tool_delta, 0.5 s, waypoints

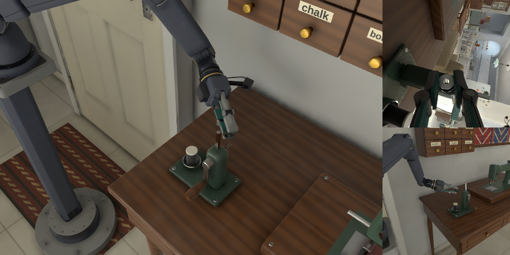R 87 643 596, 26 30 -92, 23 -94 -24, 19. Camera 767, 0 73 68, 100 1 0

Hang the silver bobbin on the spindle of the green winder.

R505501513500500500490
